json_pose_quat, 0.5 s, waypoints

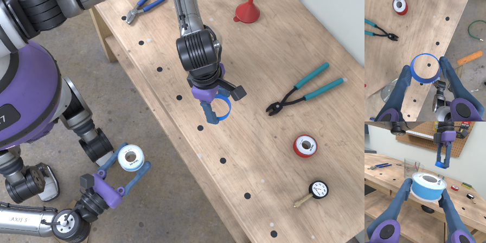R 478 265 158, -31 95 0, 95 31 0, 57. L 482 503 202, 25 17 -95, 57 -82 0, 63. Camera 743 234 984, -32 20 -93, 53 85 0
{"right": {"position": [0.478, 0.265, 0.158], "rotation": [0.572, -0.416, -0.572, -0.414], "gripper": 0.057}, "left": {"position": [0.482, 0.503, 0.202], "rotation": [0.045, -0.942, -0.296, -0.149], "gripper": 0.063}}

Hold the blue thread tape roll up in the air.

{"right": {"rotation": [0.573, -0.416, -0.571, -0.415], "gripper": 0.046}, "left": {"position": [0.483, 0.510, 0.078], "rotation": [0.048, -0.941, -0.299, -0.150], "gripper": 0.050}}
